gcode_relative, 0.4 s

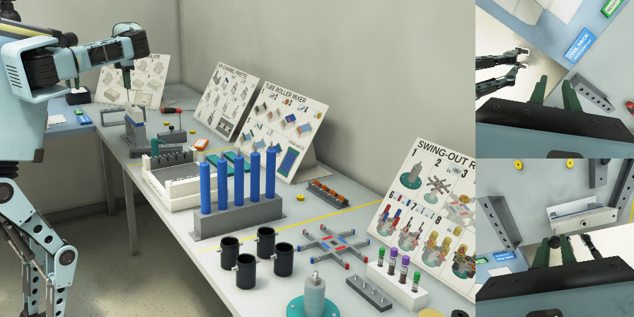R 514 -14 1030, 0 -1 -100, -36 -93 1, 20. L 418 267 993, -1 1 -100, 100 1 -1, 30. Base. Camera -666 -1689 1508, 69 61 -38, 66 -75 0

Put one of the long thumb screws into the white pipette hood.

T1 G91 G1 X-0.2 Y-0.2 Z-9.6 A0.0 B0.0 C0.0 S0.0
